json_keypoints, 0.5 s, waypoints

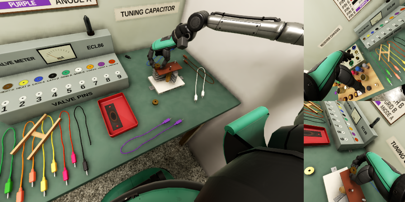R 506 -287 903, 0 1 -100, 76 65 0, 18, tips 14 31 124, 23 64 125, 7 64 124, -10 42 57, -22 42 51. L 320 378 1071, 0 0 -100, -100 0 0, 96, tips 15 12 123, 21 -106 124, 4 -106 125, -13 -107 122, -28 -104 102. Base. Head -28 47. Camera 134 -37 1260, 49 -32 -81, -46 -89 7
{"right": {"points": [506.3, -287.4, 1022.8, 491.4, -299.1, 902.8, 520.7, -274.3, 902.9], "thumb": [14.3, 30.6, 123.8], "index": [23.3, 63.9, 124.8], "middle": [6.5, 64.2, 124.4], "ring": [-9.8, 41.9, 56.6], "little": [-22.0, 41.9, 51.4]}, "left": {"points": [320.1, 377.9, 1191.3, 262.0, 377.8, 1071.4, 378.0, 378.0, 1071.3], "thumb": [15.1, 12.0, 123.1], "index": [21.1, -105.7, 124.2], "middle": [4.0, -106.2, 125.3], "ring": [-12.5, -106.9, 121.5], "little": [-28.1, -104.4, 102.2]}, "base": [0.0, 0.0, 0.000], "head": [-0.481, 0.820]}

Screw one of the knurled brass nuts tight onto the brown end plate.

{"right": {"points": [506.1, -285.3, 1023.6, 494.4, -282.4, 903.7, 517.3, -287.0, 903.6], "thumb": [17.1, 42.7, 120.8], "index": [22.3, 57.9, 123.1], "middle": [6.3, 59.5, 122.9], "ring": [-10.8, 42.8, 55.8], "little": [-21.5, 41.5, 51.5]}, "left": {"points": [320.0, 378.0, 1191.0, 261.9, 377.9, 1071.1, 377.9, 378.0, 1071.0]}, "base": [-0.1, 0.0, 0.000]}
